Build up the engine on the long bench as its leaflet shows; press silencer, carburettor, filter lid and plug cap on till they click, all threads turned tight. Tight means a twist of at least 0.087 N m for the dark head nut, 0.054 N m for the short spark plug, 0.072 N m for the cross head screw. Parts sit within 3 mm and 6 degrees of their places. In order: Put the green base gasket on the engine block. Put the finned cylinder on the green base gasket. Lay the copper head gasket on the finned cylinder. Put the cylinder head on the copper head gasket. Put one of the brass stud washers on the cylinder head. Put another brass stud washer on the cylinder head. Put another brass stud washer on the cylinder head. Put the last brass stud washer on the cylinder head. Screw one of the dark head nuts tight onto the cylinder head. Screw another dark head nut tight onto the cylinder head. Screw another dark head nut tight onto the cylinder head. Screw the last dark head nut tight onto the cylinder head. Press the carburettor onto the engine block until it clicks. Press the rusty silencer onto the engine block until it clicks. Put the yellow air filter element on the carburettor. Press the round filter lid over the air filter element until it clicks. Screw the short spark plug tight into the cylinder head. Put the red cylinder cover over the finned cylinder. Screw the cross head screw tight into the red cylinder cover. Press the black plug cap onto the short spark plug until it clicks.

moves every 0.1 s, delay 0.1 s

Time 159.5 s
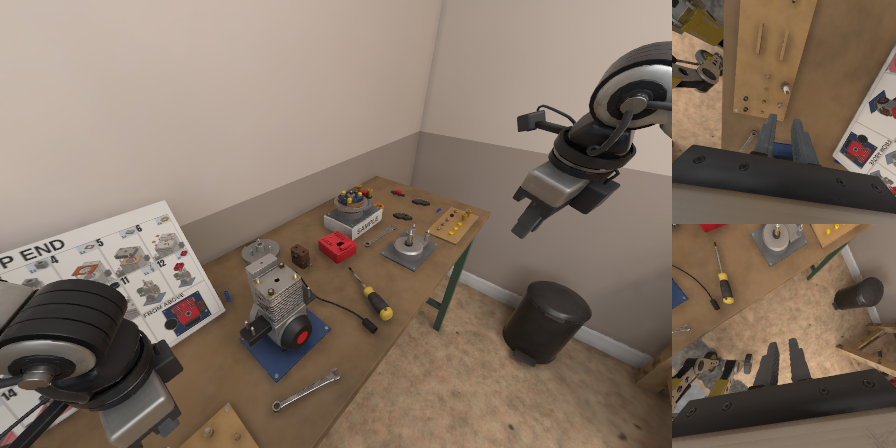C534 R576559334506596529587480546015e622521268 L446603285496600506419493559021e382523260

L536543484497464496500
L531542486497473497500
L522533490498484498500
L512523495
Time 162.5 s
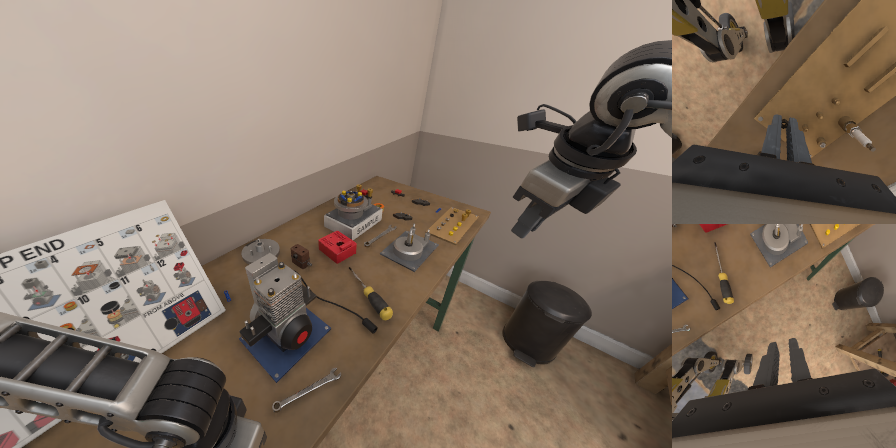C534 R576559334506595529587480546015e623521268 L464625280500600500402500520009e397543278

L511456536500463501500e506478507
Re500500500 L512457540499454501500e510481508
L512459542500449500500e511481508
L512462541500446500500e514484509
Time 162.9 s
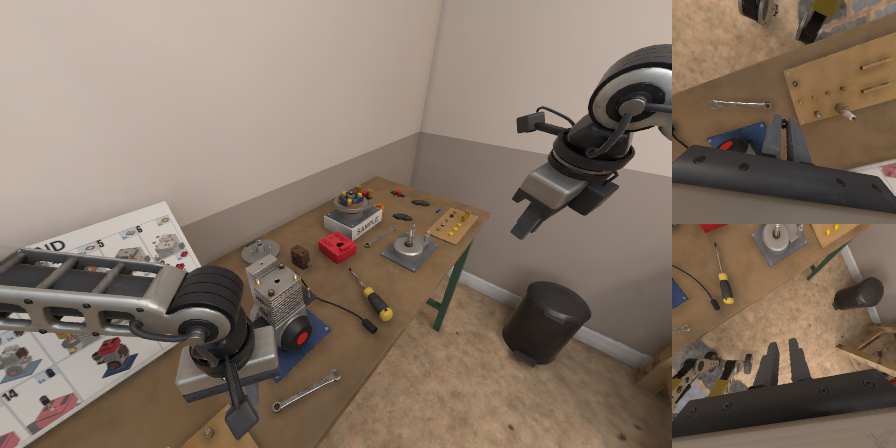C534 R576560334506596529587480546015e623521268 L468606296500600499408500462009e400533281

L513464542500445500500e519483511
L513466544500446500500
L514466546501447500500
L515468548501450501500
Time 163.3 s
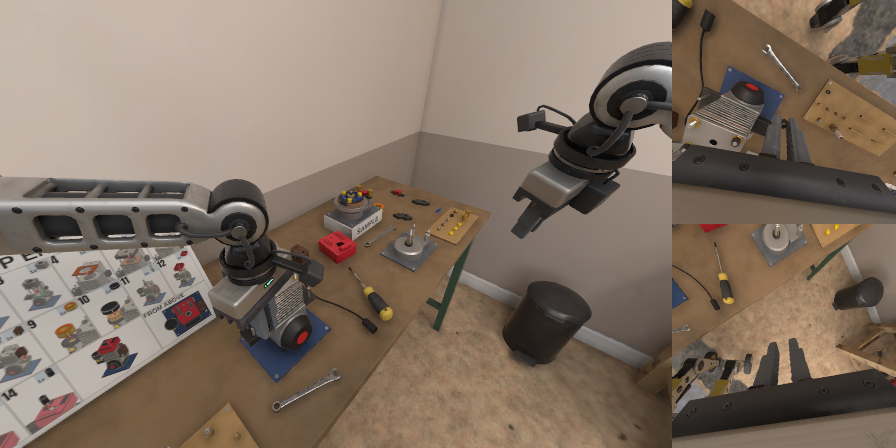C534 R576559334506595529587480546015e622521268 L474591315500600499465499406009e407525285

L515473549500456501500
L513484544500468500500
L510496535501481500500
L506507522501491500500
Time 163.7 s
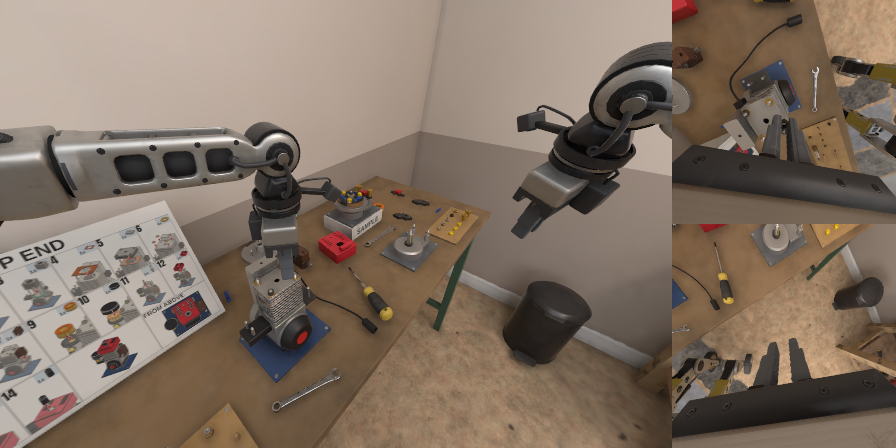C534 R576559334506595529587480546015e622521268 L480581334500600499521499402009e421521291

L502513511
L500511504
hold
hold
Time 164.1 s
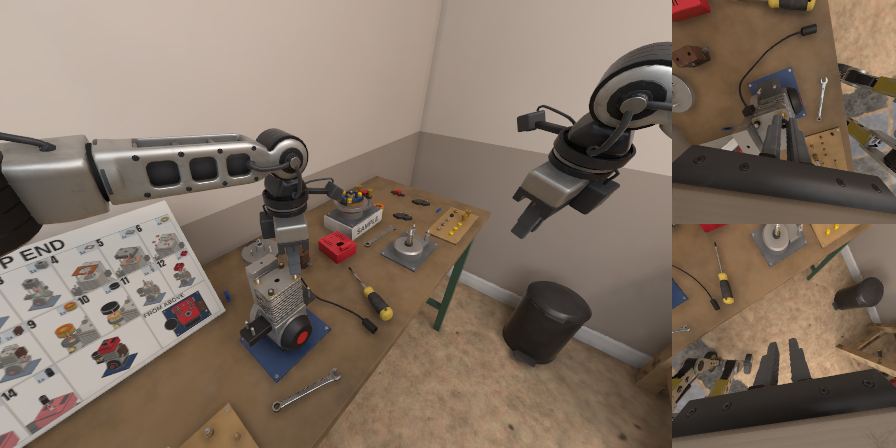C534 R576559334506596529586480546015e623521268 L481585339500600500526500403009e426524293

hold
L499503501
L498506502
L499508502
L500507501
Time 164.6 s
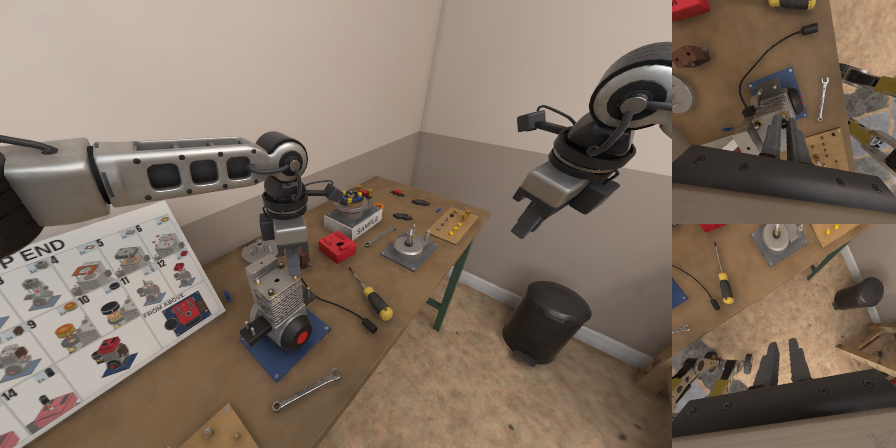C534 R576559334506596529587480546015e622521268 L481586339500600500526500403009e426524293

L500506500501500500500
L500505500
hold
hold
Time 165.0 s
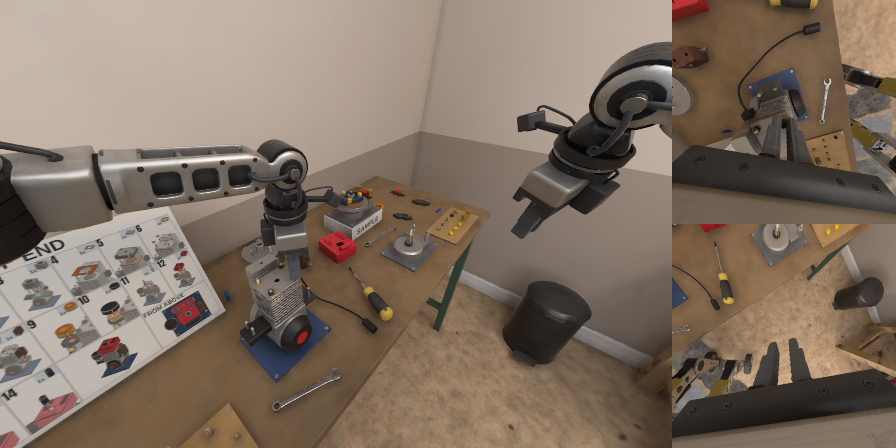C534 R576559334506596529587480546015e622521268 L481588339500600501526501403009e426526293

hold
hold
L499500499500524500500
L499500500500548500500
L499500500499557500500
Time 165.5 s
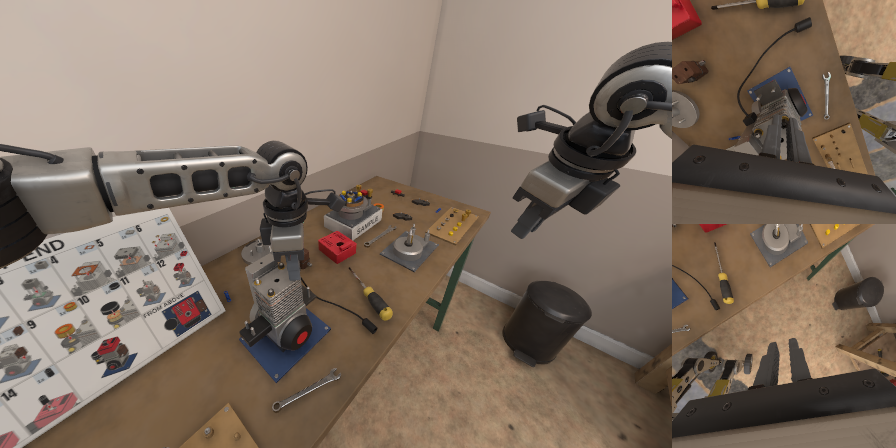C534 R576559334506596529587480546015e622521268 L481589339500600501502501400009e425526293

L499500500500558500500
L499500500500559500500
L499500500500558500500
L499500500500558500500
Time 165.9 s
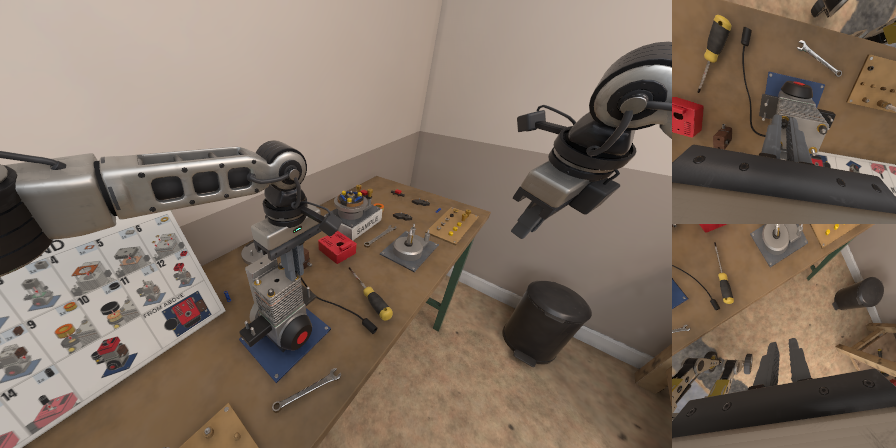C534 R576559334506596529587480546015e622521268 L481589339501600499425500434009e425528293

L499500500500558500500
L500500500501558500500
L500500500501558500500
L500500500500558500500
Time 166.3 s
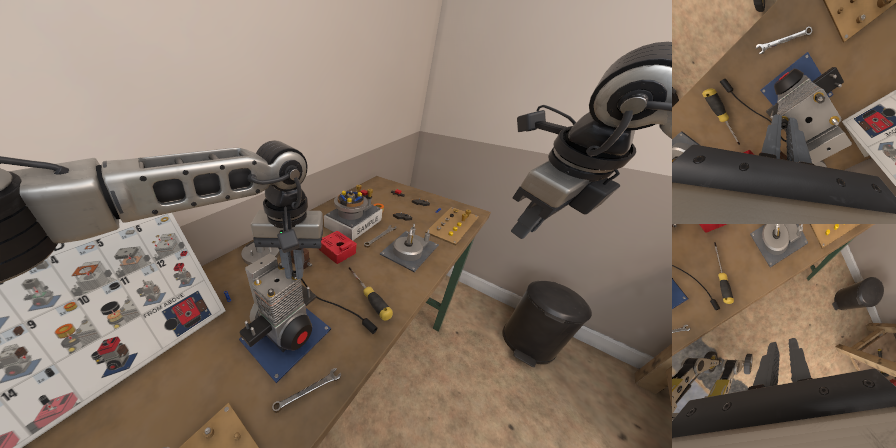C534 R576559334506596529587480546015e622521268 L481589339500600500401500515009e425529294

L500500500500558500500
L500500500500558500500
L500500500500558500500
L500500500500558500500
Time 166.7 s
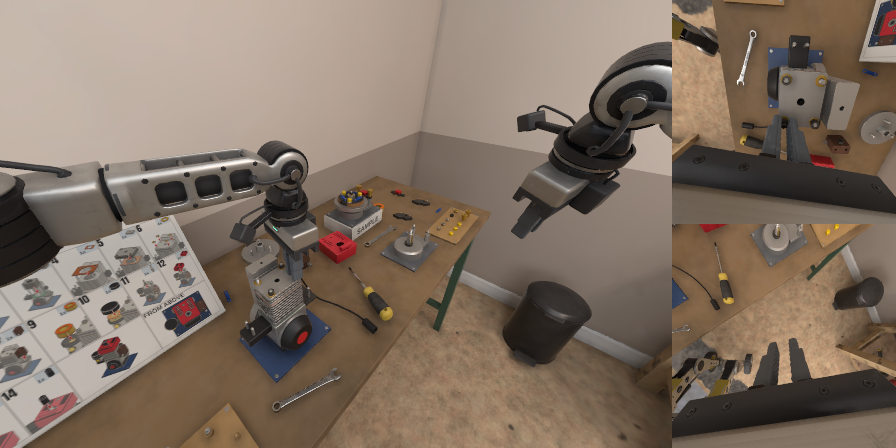C534 R576559334506596529587480546015e622521268 L481589339500600500447500585009e425530294

L500500500500558500500
L500500500500558500500
L500500500500559500500
L500500500500559500500
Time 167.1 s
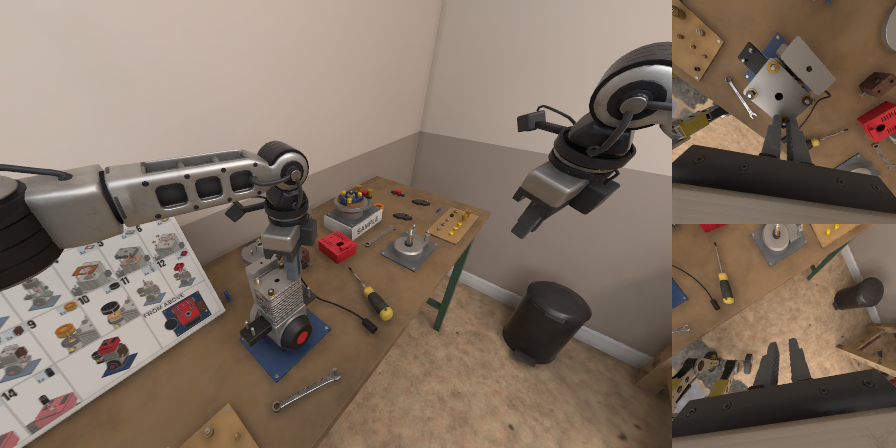C534 R576559334506596529587480546015e622521268 L481589340499600500531500595009e425531294

L500500499499558500500
L500500499499558500500
L500500499500558500500
L500500499500558500500e500497500
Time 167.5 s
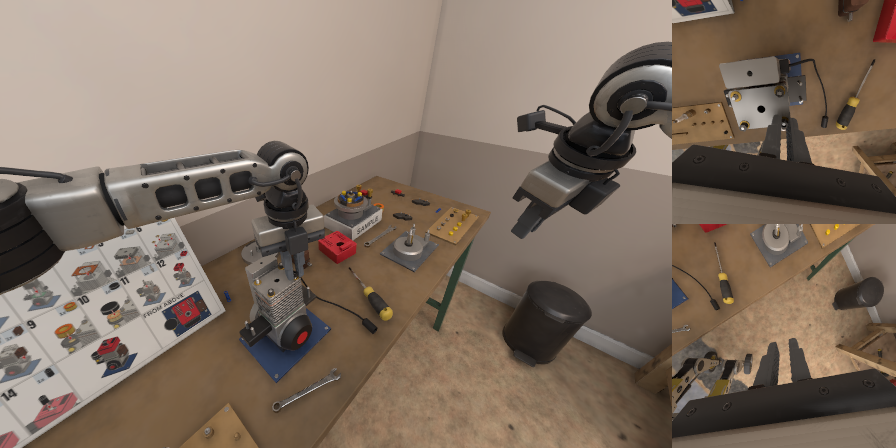C534 R576559334506596529587480546015e622521268 L481589339500600500593500537009e425532294

L500500499499558500500
L500500499499558500500
L500500499500554500500
L500500499500534500500
